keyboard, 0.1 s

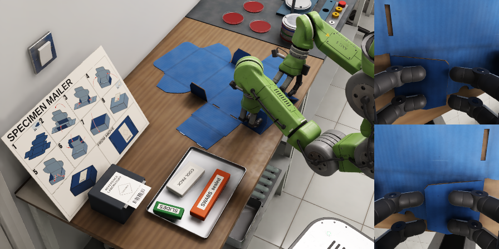R 322 1102 1189, -25 93 -27, 63 37 68, 25, tips 18 -21 130, 18 20 130, -18 20 130, -18 -20 130. L 238 1101 1098, 25 93 27, 63 -37 68, 24, tips 18 21 131, 18 -19 130, -18 -19 130, -18 21 131. Base. Camera 1129, 0 72 69, 100 0 0

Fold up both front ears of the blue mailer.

R> d4 r9 w5 z23 thumb 0 2 1 index 0 -2 0 ring 0 1 0 L> a5 r8 s4 k1 j1 z22 thumb 0 -2 1 middle 0 -2 0 ring 0 -2 1
